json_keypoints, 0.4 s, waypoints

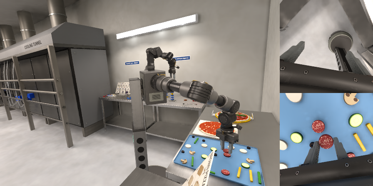R 380 -563 67, 1 0 -100, 34 -94 0, 37. L 377 414 412, 0 0 -100, 0 -100 0, 110. Base. Camera -178 -1303 624, 8 98 -20, 99 -10 -8
{"right": {"points": [378.8, -563.3, 187.3, 370.3, -536.3, 67.3, 389.8, -590.2, 67.4]}, "left": {"points": [377.3, 414.0, 531.6, 377.4, 349.0, 411.6, 377.3, 479.0, 411.6]}, "base": [0.0, 0.0, 0.000]}

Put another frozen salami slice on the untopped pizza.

{"right": {"points": [455.7, -420.6, 215.5, 446.5, -393.8, 95.5, 466.0, -447.4, 95.6]}, "left": {"points": [378.4, 414.5, 531.1, 378.4, 349.5, 411.1, 378.4, 479.5, 411.1]}}
